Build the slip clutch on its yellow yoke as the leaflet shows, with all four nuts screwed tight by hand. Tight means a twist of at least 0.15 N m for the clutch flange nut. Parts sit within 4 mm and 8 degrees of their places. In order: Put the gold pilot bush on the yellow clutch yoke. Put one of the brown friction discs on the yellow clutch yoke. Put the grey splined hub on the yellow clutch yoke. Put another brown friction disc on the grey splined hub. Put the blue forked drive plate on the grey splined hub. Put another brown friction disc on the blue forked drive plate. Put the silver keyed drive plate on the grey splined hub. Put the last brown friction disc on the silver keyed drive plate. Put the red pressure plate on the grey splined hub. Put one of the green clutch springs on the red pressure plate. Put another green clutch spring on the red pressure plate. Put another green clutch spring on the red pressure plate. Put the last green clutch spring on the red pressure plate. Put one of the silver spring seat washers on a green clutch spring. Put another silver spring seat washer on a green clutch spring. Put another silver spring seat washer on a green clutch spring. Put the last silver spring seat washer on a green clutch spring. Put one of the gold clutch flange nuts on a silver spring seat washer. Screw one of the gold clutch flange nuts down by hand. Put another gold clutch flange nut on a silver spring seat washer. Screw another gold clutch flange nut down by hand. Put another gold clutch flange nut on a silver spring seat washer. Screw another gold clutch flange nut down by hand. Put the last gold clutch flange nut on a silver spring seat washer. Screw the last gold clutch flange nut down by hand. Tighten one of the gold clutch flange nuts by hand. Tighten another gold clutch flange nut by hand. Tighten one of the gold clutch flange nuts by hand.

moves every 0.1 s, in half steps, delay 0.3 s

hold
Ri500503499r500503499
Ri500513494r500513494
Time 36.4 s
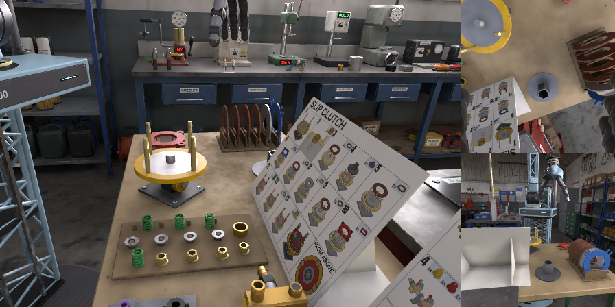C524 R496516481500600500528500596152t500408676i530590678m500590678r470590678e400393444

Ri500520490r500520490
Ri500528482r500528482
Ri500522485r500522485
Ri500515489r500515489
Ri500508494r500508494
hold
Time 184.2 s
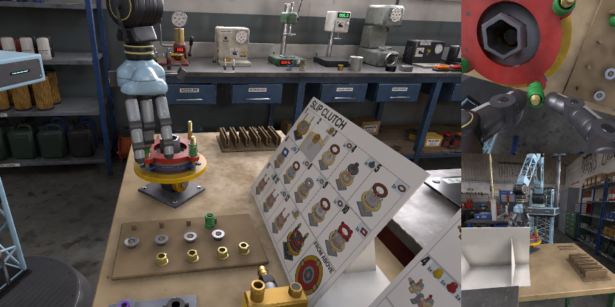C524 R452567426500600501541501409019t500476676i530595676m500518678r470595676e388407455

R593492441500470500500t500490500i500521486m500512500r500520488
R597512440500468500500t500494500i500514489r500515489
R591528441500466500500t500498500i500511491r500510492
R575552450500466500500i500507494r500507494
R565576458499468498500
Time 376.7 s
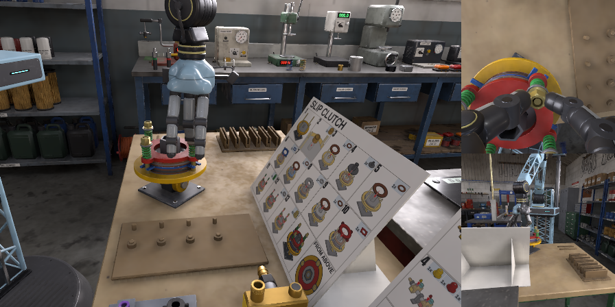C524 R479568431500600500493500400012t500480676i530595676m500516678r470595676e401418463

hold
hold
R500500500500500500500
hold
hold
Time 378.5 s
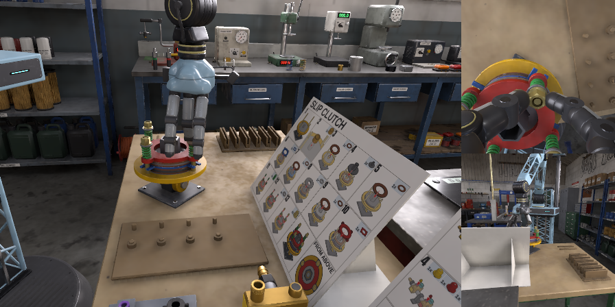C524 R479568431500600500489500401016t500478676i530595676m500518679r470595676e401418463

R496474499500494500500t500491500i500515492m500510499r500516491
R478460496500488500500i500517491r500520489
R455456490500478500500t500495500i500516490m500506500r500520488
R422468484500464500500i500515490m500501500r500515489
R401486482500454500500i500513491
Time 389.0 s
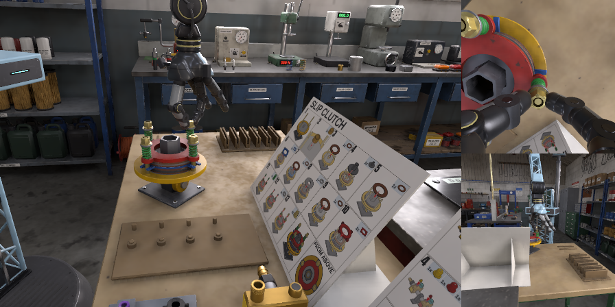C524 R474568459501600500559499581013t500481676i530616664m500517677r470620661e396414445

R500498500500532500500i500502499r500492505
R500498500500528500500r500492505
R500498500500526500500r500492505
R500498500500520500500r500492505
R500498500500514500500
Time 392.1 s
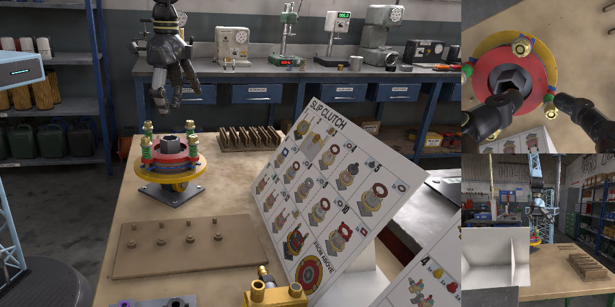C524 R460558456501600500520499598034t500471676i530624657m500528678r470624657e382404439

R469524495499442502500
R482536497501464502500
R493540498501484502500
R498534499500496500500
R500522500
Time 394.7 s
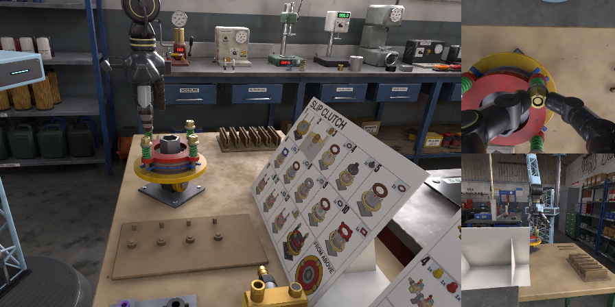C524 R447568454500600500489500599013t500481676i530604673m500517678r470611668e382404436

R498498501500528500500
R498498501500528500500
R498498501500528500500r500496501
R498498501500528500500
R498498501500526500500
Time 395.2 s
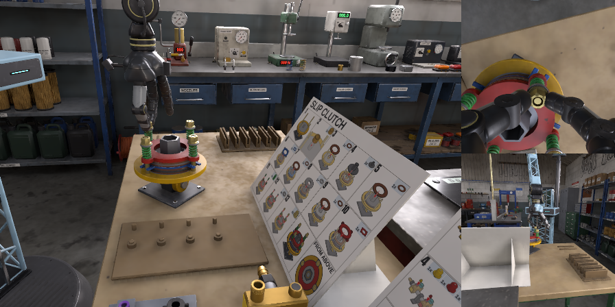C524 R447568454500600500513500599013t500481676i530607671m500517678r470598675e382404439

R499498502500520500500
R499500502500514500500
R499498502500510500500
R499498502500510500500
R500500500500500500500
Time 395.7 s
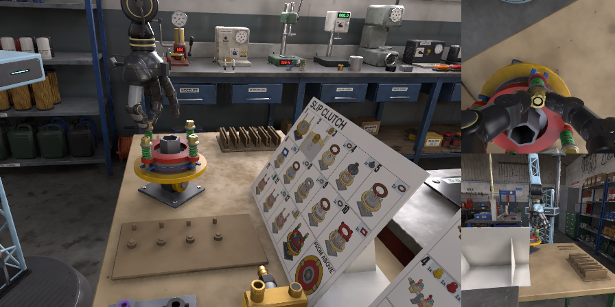C524 R447568454500600500534500594013t500480676i530608670m500517678r470594676e382403441

hold
hold
hold
hold
R498498501500508500500
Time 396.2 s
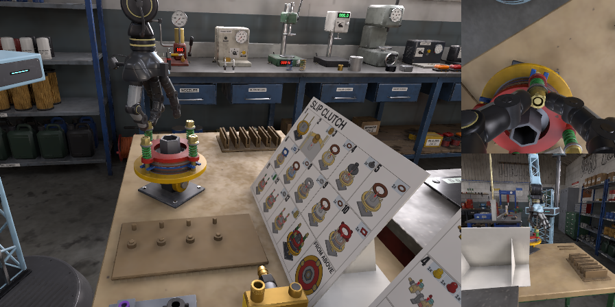C524 R447568454500600500537500593013t500481676i530608670m500517678r470594676e382404442

R498498501498514501500
R498498501498516501500
R498498501500516500500
hold
hold
R498498501500496500500t500514494m500479491
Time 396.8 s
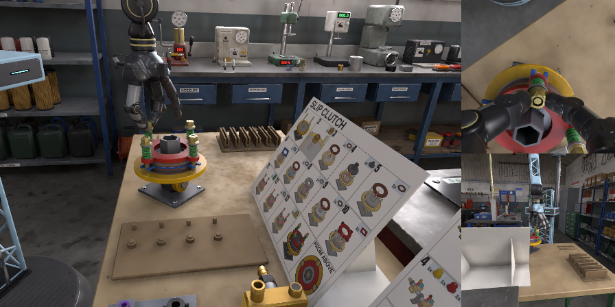C524 R447568454500600500543500590013t500480676i530608670m500517678r470594676e382403443

R498498501500492500500t500505498m500493497
R498496501500500500500t500499500m500501500
R498496501500508500500
R500496500500502500500t500499500
R500496500500494500500m500500499
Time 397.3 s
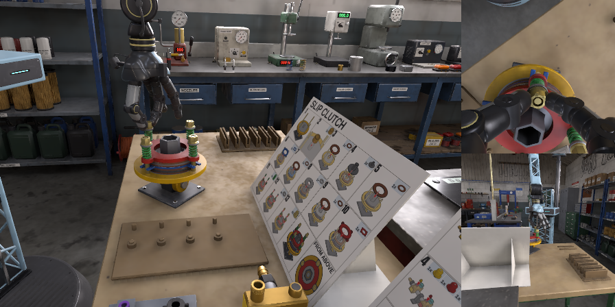C524 R447568454500600500544500590014t500480676i530608670m500517678r470594676e382403443

R500488500500492500500t500498500i500501499m500503500r500502499
R499476498500500500500t500494499i500506496m500507499r500511495
R508464493500514500500t500490499i500511492m500509500r500516491
R519458486500528500500t500493500i500510492m500506500r500521488
R535466477500548500500t500496500i500506495r500519487
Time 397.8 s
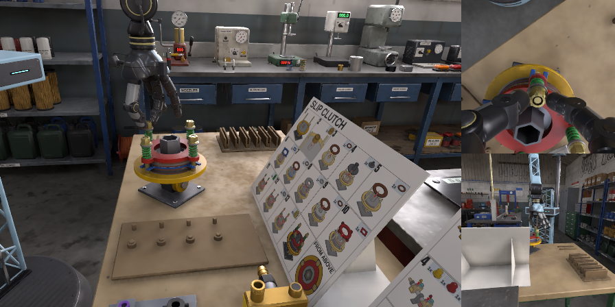C524 R447567454500600500543500590019t500478676i530608670m500520678r470595676e381403443

R548480467500568500500i500505496r500514490
R561492459499580502500i500507494r500508493
R566498455499584502500i500507494
R567500453500586500500i500505496r500502498
R565500453499588498500i500506495
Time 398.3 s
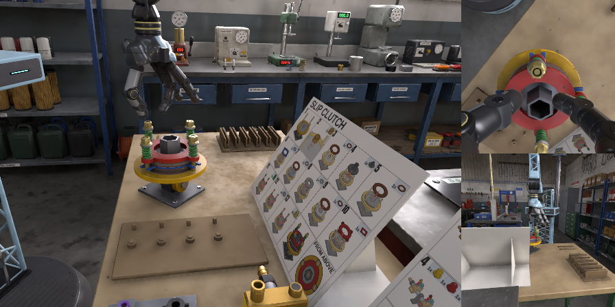C524 R453558450501600500570499571034t500470676i530613667m500527678r470620661e378401444

R563502454499586498500i500504497
R561506459500582500500i500505496
R550514466500568500500i500505496r500501500
R536526474498552499500
R521534485498530499500i500503497
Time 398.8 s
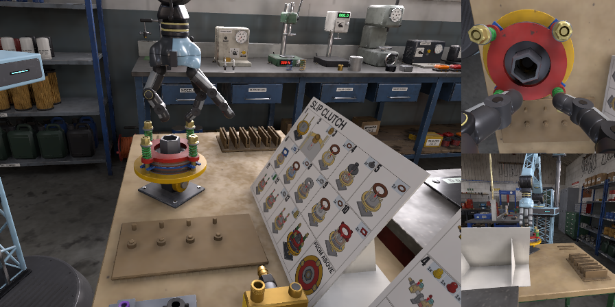C524 R470558437500600500600500501034t500470676i530619662m500527678r470624657e389407447

R509538495499512498500i500502498
R501532498
R499522498
hold
R498504501500500500500
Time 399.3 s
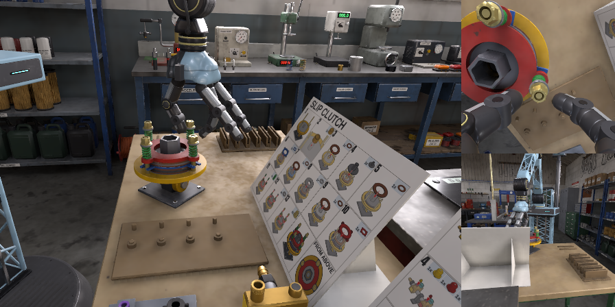C524 R479565432499600500592501461034t500470676i530624658m500527678r470625657e398415448

hold
hold
R502498499500514500500t500502500m500498500
R501498498500524500500t500505500m500495500
R501500498498518501500t500509500m500492500
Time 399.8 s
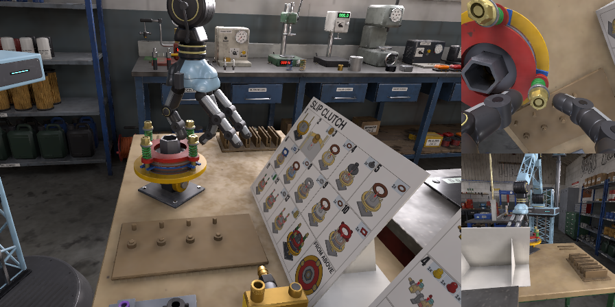C524 R479568432500600500592500461034t500470676i530624657m500527678r470625657e399416448

Rt500511500m500489500
R500500500500502500500t500502499m500497499
Rt500509497i500496503m500487495r500497503
R500498500500512500500t500515494i500493506m500477490r500493506
R500500500500522500500t500521491i500493506m500469485r500493506
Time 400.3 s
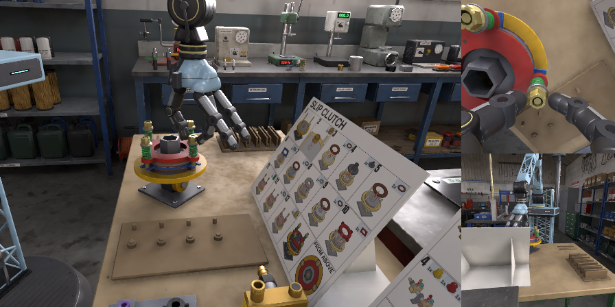C524 R479568431500600500587500451020t500477676i530624657m500520678r470625657e400416450

R501498502500528500500i500492506m500471486r500492506
R500498500499528498500t500520491i500492506m500471486r500492506
R500498500500528500500i500492506r500492506
R501498502500528500500i500492505r500492505
R501498502500528500500i500492505r500492505
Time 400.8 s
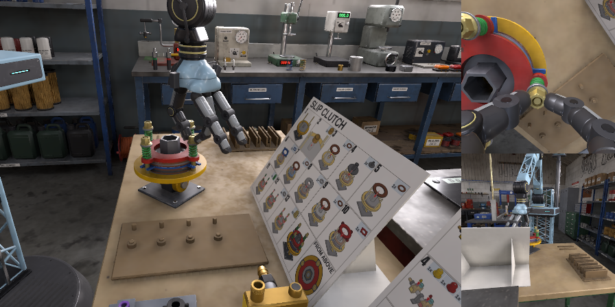C524 R479568431500600500580500440013t500480675i530617663m500516677r470618663e400416451

R501498502500528500500i500492505r500492505
R501498502500522500500i500492505r500492505
R500498500500516500500
R500498500500510500500
R500498500500510500500
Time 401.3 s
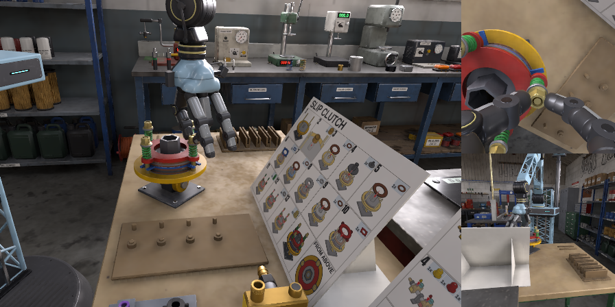C524 R479568431500600500563500422013t500480675i530605671m500516677r470606671e400417455

R500500500500500500500
hold
hold
hold
hold
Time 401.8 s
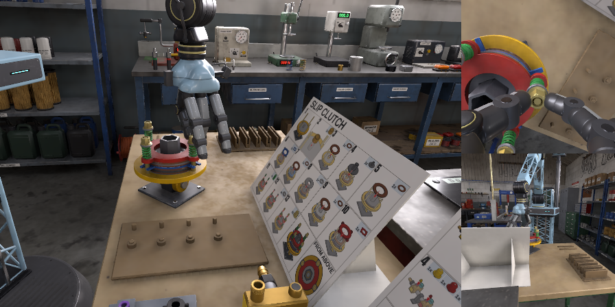C524 R479568431500600500557500418013t500480675i530599675m500516677r470600675e400417456

R500500500500508500500
R500500500501512502500
R498500501501516502500
R498500501500516500500
R498500501500516500500
R498500501500516500500
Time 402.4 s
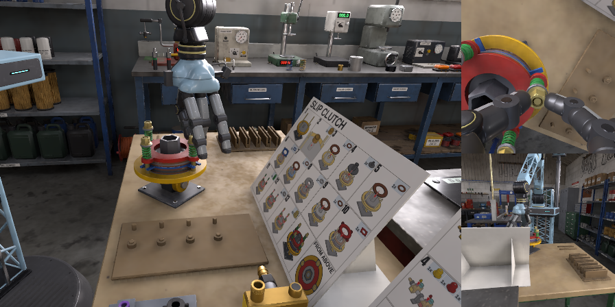C524 R479568431500600500554500416013t500480675i530599675m500516677r470600675e401417456

hold
hold
hold
R500498500500496500500t500510496m500484494
R500498500500492500500t500501500m500499500
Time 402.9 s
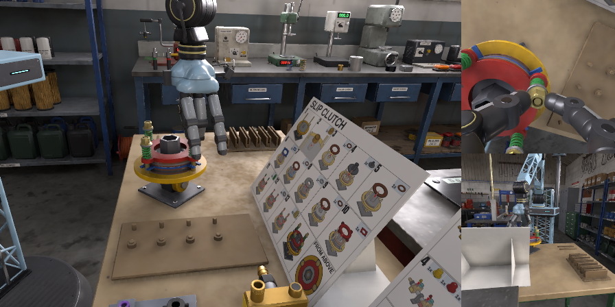C524 R479568431500600500545500410013t500480675i530599675m500517677r470600675e401417457

R500498500500500500500t500499500m500501500
R500498500501508502500
R500498500501502502500t500499499m500500499
R500496500500494500500m500500499
R498486499500492500500t500495500i500502499m500504500r500502499
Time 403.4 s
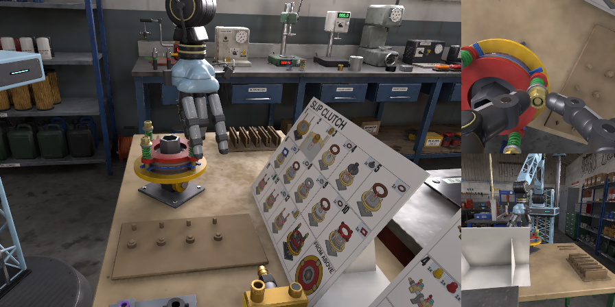C524 R479568431500600500547500412016t500479675i530599675m500518678r470600675e400417457

R498472501500492500500t500491500i500513492m500508500r500513492
R498462507502482499500t500492501i500519488m500509501r500518488
R496458516502468499500t500496501i500518487m500505501r500517488
R494468529500444500500i500512491r500511491
R494482543500424500500i500508493r500509493
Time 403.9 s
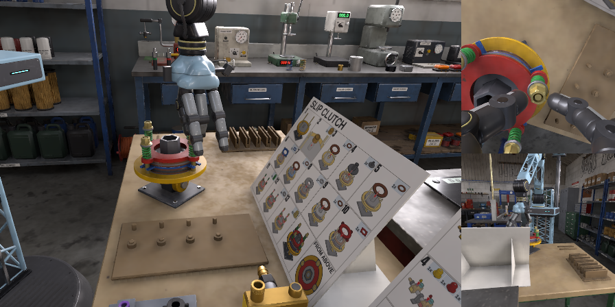C524 R479565431500600500550500413024t500475675i530602673m500523677r470603673e399415457

R491494553500412500500i500506495r500506495
R491498553500410500500
R489498553500408500500
R490500555500408500500r500501499
R490500555500410500500
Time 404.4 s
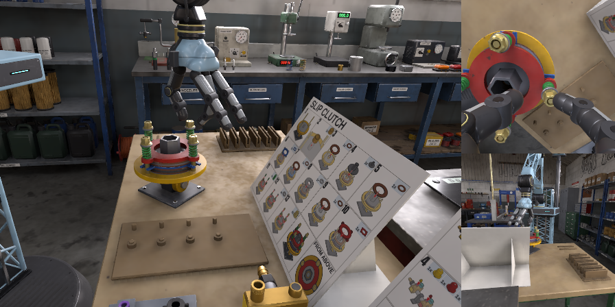C524 R477558440500600500587500451034t500470676i530622659m500528678r470623658e393410454

R491502553502412501500
R492510542502424501500
R495522531500438500500
R497534518500462500500
R498540509502482499500
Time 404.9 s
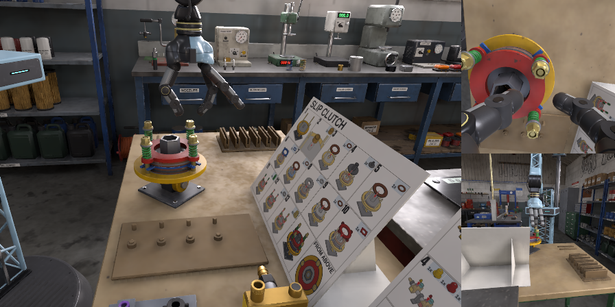C524 R475558454500600500595500531034t500471676i530625657m500528678r470625657e391409451

R499536502
R500524500500500500500
R500510500
R500504500
hold
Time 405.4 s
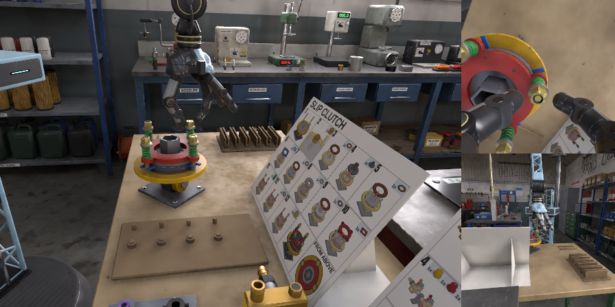C524 R474567459500600500580500560034t500471676i530625657m500528678r470625657e395413449

hold
Rt500502500m500498500
R500500500502502499500t500505500m500494500
Rt500508500m500491500
Rt500511500m500489500
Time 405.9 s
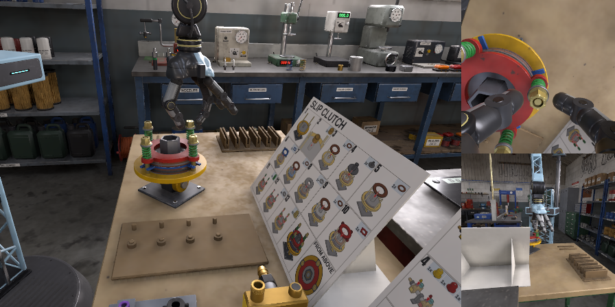C524 R474568459500600500580500559034t500471676i530625657m500528678r470625657e396413449

Rt500502500m500496499
R499500498500502500500t500509497i500497502m500486495r500496504
R499500498500512500500t500516493i500494505m500475488r500493506
R500500500500522500500t500522490i500493506m500468484r500493506
R500498500498528501500t500520491i500492506r500492506
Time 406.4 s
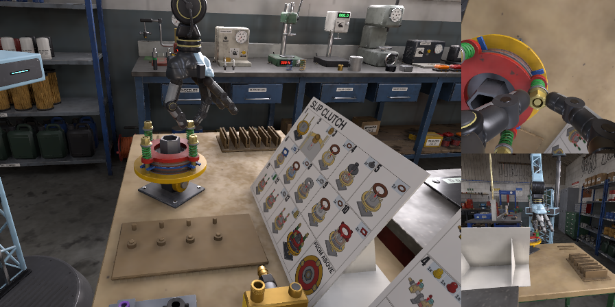C524 R474568459500600501581500559017t500478676i530625657m500518678r470625657e396413449

R500498500498528501500i500492506r500492506
R499498498500530500500i500492506r500492506
R499498498500530500500i500492505r500492505
R499498498500528500500i500492505r500492505
R500498500500528500500i500492505r500492505
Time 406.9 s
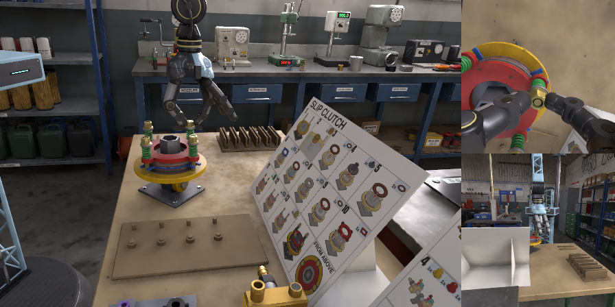C524 R474568459500600500591500541013t500480675i530614666m500516677r470614666e396413452

R499498498500530500500i500492505r500492505
R498498501500530500500i500492504
R498498501500530500500
R498498499500528500500
R498498499498522501500i500496501
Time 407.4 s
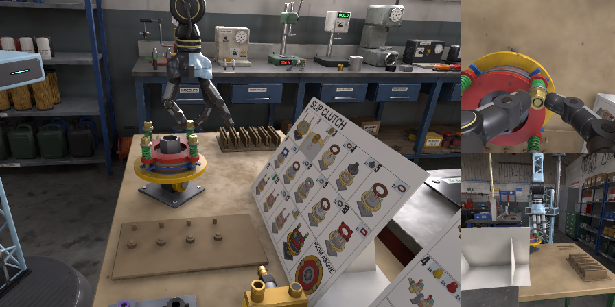C524 R474568459500600501599500516013t500480675i530602673m500516677r470602674e396413455

R498498501498516501500
R499498498500512500500
R500500500500496500500
R500500500500492500500
hold
